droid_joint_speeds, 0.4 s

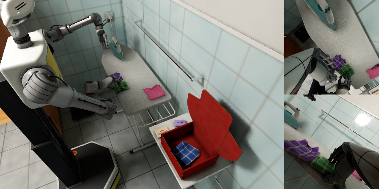R joints 41 -2 -102 81 -32 -87 108, 463 224 52, 55 12 -83, 81 19 56, 44, tips 12 13 134, 25 73 135, 6 73 135, -12 73 131. L joints 8 69 5 100 102 -98 107, 502 484 261, 0 -93 -38, 1 -38 93, 22, tips 15 -31 134, 25 -69 136, 7 -70 135, -11 -70 131. Torso joints 898. Base. Camera 283 -881 999, 24 67 -70, 92 -39 -6

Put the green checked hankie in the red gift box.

[0.01, 0.03, 0.05, 0.07, 0.09, 0.02, -0.08, 0.65, 0.000, 0.000, 0.000, 0.000, -0.015, 0.000, 0.000, -0.013, 0.000, 0.000, -0.014, 0.000, 0.00, 0.00, 0.00, 0.00, 0.00, 0.00, 0.00, 0.79, 0.000, 0.000, 0.000, 0.000, 0.000, 0.000, 0.000, 0.000, 0.000, 0.000, 0.000, 0.000, 0.000, 0.000, 0.000, 0.000]
